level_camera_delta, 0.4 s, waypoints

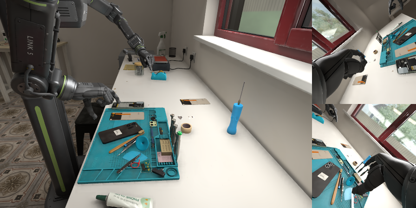R -146 256 471, 34 92 20, 80 -40 45, 48, tips 13 -2 104, 12 81 104, 5 37 62, -8 34 56, -18 33 50. L -39 269 934, 23 92 -32, -52 39 76, 0, tips 28 -65 79, 24 -92 102, 5 -33 54, -8 -32 49, -18 -31 46. Base. Camera 1180, 1 45 89, 100 -2 0

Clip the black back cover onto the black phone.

R499492491501500498500t500500500i500500500m499500500r500500501l500500500 L500500501500500500500t500500500i500501501m500500500r500500500l500500500 B500500500
